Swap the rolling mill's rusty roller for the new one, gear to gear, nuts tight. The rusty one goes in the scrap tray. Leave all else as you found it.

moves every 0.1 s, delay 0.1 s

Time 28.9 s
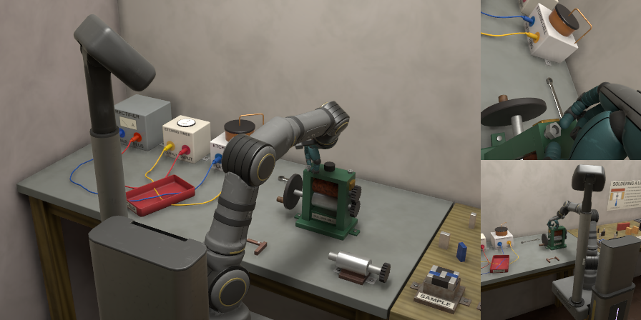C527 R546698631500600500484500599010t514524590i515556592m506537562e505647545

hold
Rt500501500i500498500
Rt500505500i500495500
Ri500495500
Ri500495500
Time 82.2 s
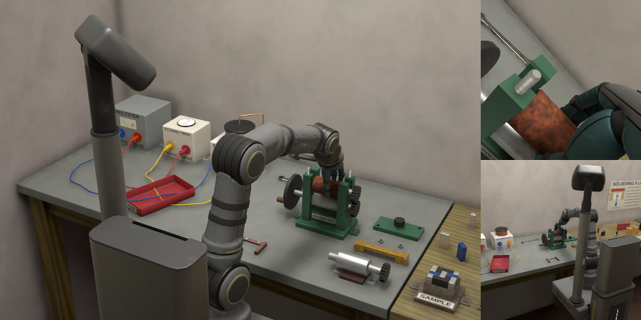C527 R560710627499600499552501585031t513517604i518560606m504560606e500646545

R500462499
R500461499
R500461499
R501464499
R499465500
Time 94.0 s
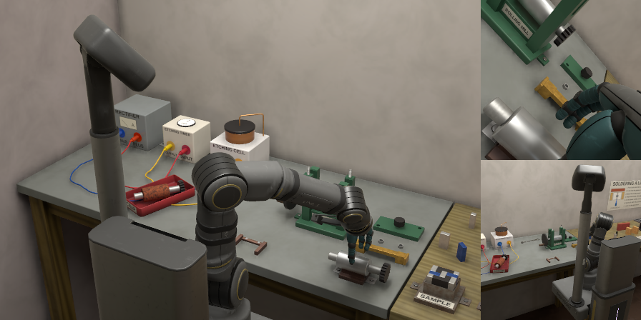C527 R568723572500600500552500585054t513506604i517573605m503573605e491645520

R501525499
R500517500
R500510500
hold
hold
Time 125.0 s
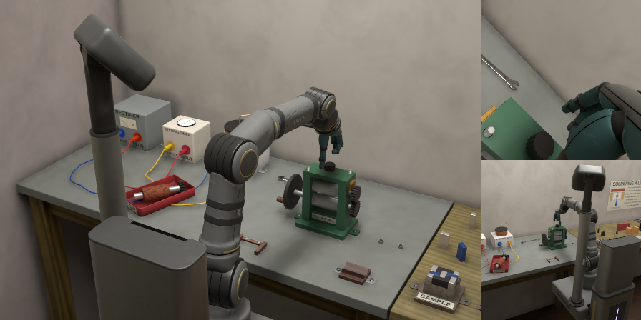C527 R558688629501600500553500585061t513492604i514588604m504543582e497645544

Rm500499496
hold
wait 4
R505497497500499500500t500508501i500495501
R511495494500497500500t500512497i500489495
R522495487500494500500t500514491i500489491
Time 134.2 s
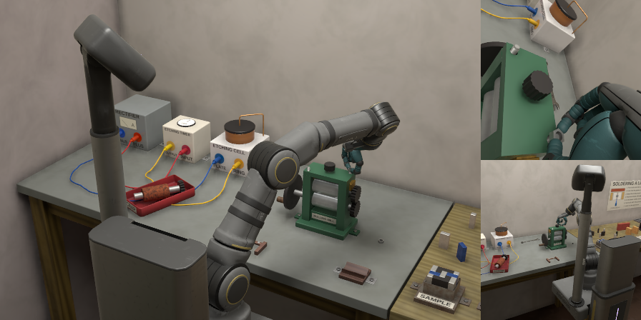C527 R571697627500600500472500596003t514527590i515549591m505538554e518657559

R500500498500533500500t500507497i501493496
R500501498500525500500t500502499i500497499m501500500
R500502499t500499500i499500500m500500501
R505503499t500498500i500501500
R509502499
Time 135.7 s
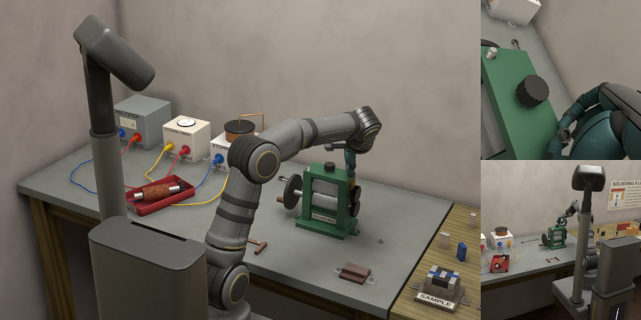C527 R571698625500600500507500600005t515527591i515553592m505537560e508650553

R497500510
R481500508
R479499498m500500501
R486500491
R504500489
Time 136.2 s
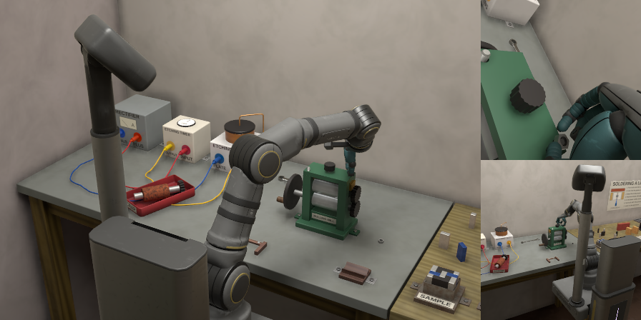C527 R569698627500600500507500600006t514526591i515552592m505537562e508650554

R520500492t500501500e509506508
R522500502
R515500510
R497500511
R481500508
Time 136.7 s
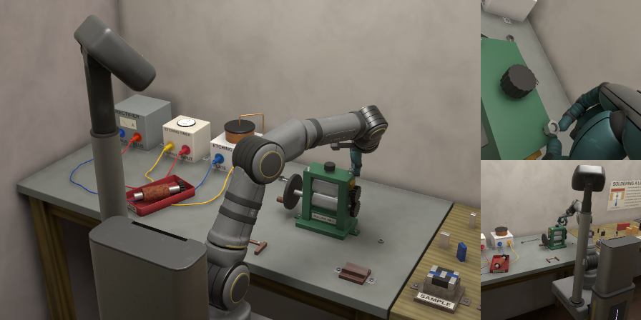C527 R574698627500600500507500600005t515527591i515552592m505537562e510652556

R479499497
R485499491
R504500489t503503499
R520500492t501501499
R522500502
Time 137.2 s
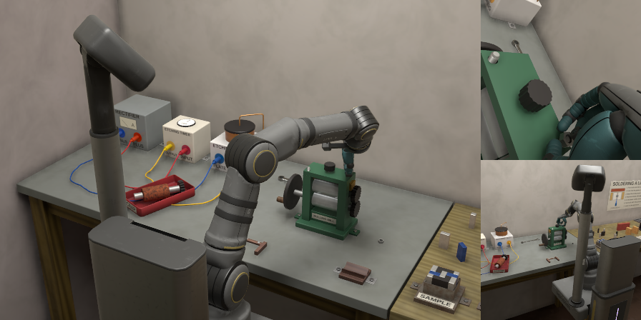C527 R569698625500600501507499600005t515527591i515552592m505537562e507649553

R515500509
R497500510
R481500508
R479500498
R485500491
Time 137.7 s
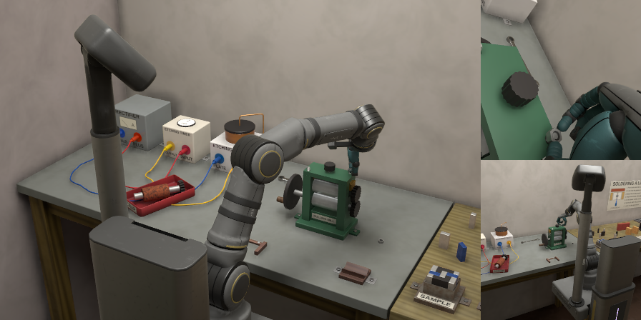C527 R572698627500600500507500600006t513525591i515552592m505537562e509651556

R504500489
R520500492
R522500503
R515500510
R497500510
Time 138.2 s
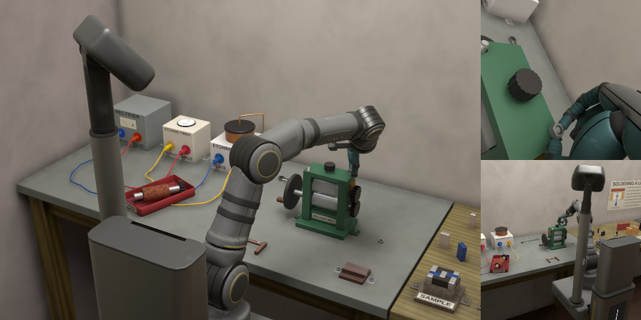C527 R572698625500600500507500600006t515527590i515554592m505537562e509651555

R481499507
R479499498
R486499491
R504500490
R520500491
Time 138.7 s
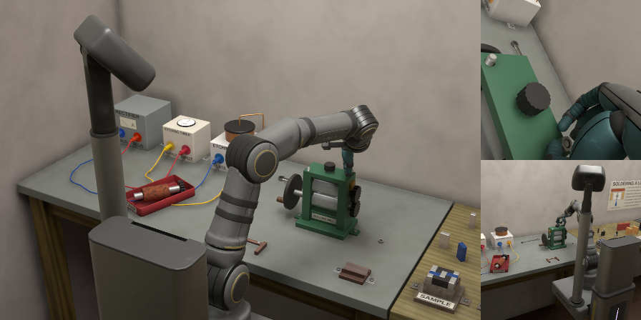C527 R569698627500600501507499600006t514526590i515552592m505537562e507650554

R521500495
hold
hold
hold
hold
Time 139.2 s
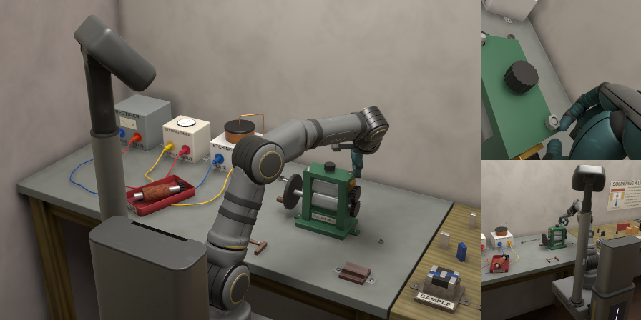C527 R574698624500600500507500600005t515527590i515552592m505537562e510651555

R501500507
R500500513
R490500514
R480500509
R479499498
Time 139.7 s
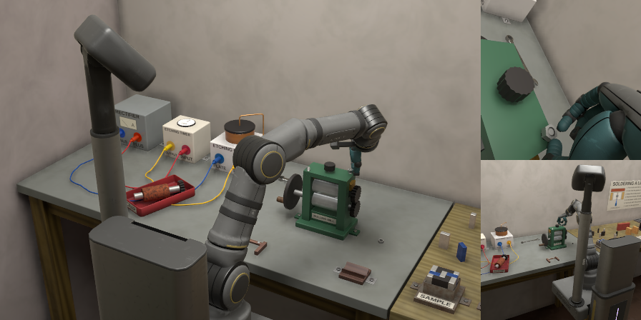C527 R574698627500600500507500600005t515527590i515552592m505537562e511652556

R485500491t503502500
R503500489
R520500491
R522500502
R515500510
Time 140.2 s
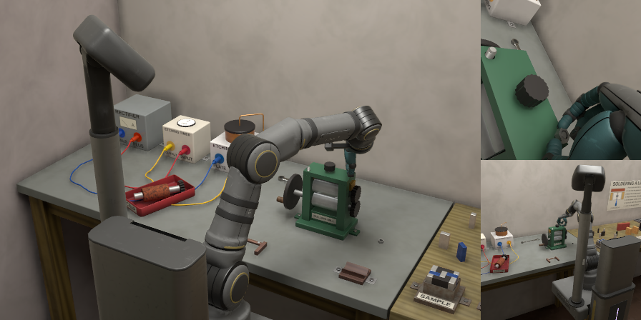C527 R571698625500600500507500600006t515527590i515554593m505537562e508650553

R497500511
R480500508
R479499498
R486499490
R504499489
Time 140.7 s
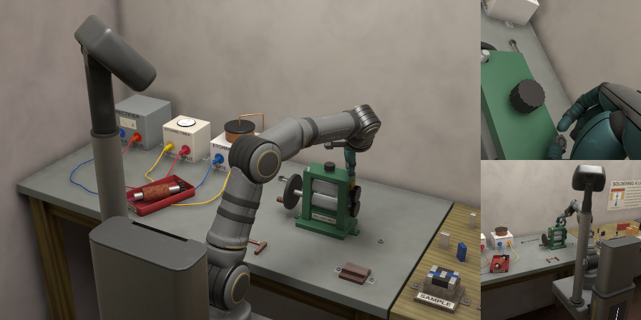C527 R569698627500600500507500600006t514525591i515552592m505537562e508651555

R520500491
R521500502
R516501509
R496500511
R481500508
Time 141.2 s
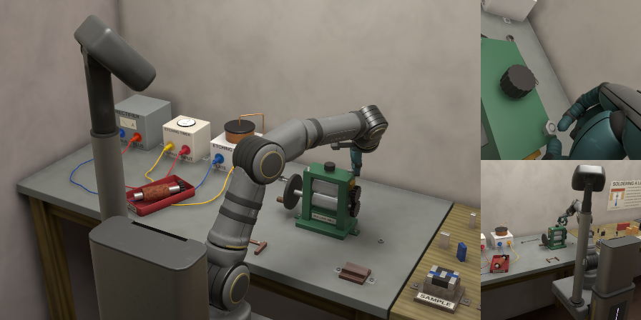C527 R574698626500600500507500600005t515527591i515552592m505537562e510652556

R479499498
R486499491
R504500489
R520500492
R522500502
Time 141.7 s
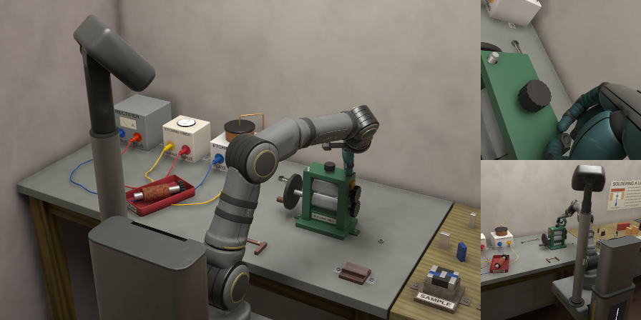C527 R569698626500600500507500600005t515527591i515552592m505537562e507650553

R516500509
R496500511
R480500508
R479500498
R486500491
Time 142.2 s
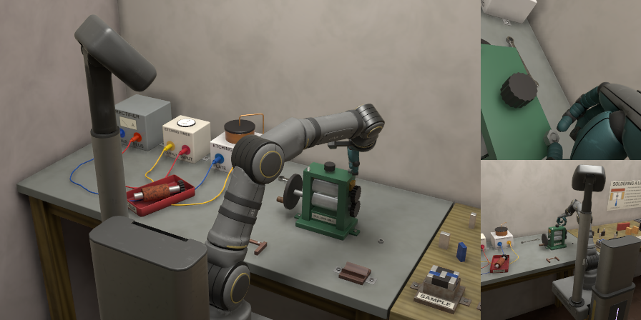C527 R572698627500600500507500600007t512525591i515552592m505537562e510651556

R504500489e498499499
R520500491e508505508
R521500502
R516500509
R497500511
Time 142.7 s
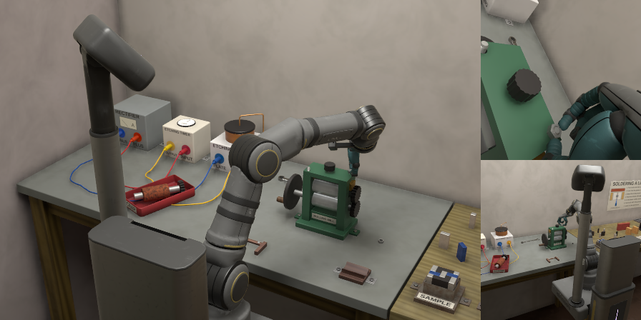C527 R573698625500600500507500600005t515527591i515553592m505537562e509651555

R481500508
R479500498
R485500491
R504500489
R520500492
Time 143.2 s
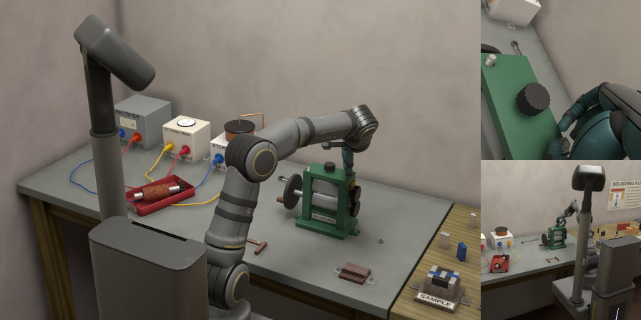C527 R568698626500600500507500600005t515527591i515552592m505537562e507650554

R522500502
R516500508
R496500510
R480500507
R479500498
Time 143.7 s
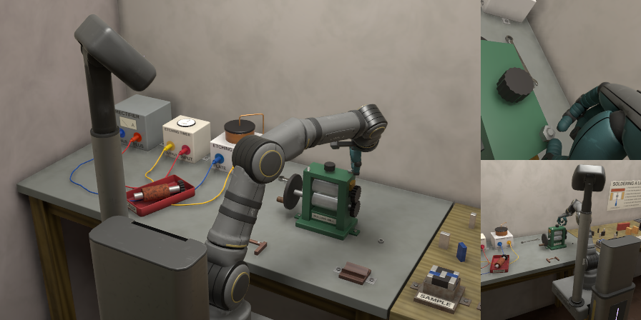C527 R574698627500600500507500600005t515527591i515552592m505537562e510652557

R486500492
R505500490
R520500492
R521500496
hold
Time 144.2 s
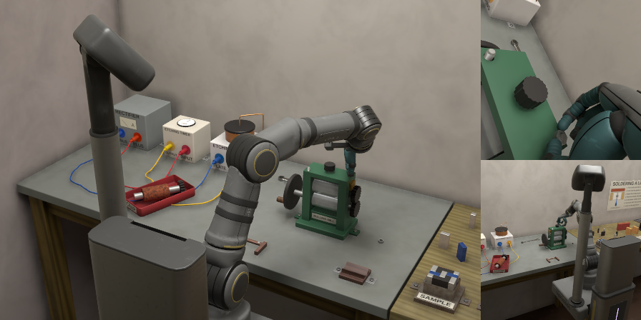C527 R571698625500600500507500600006t515527591i515554593m505537562e507650554

hold
hold
hold
R501499506
R499499511
R490499512
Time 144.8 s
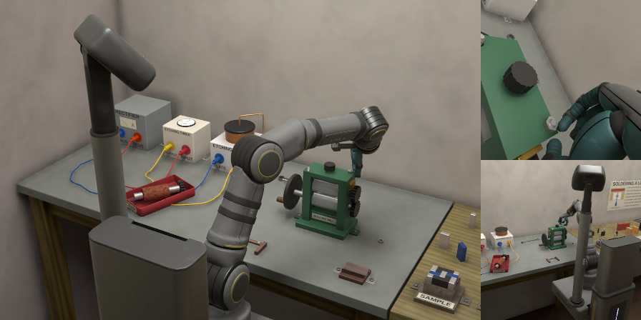C527 R574698625500600500507500600005t515527591i515552592m505537562e510651556

R480500508
R480500498
R486500492
R505501490
R520500492
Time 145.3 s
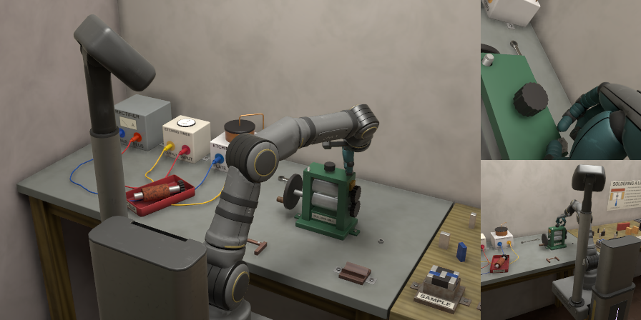C527 R569698627500600500507500600005t514526591i515552592m505537562e507650554

R521500496
R517500496
hold
hold
hold
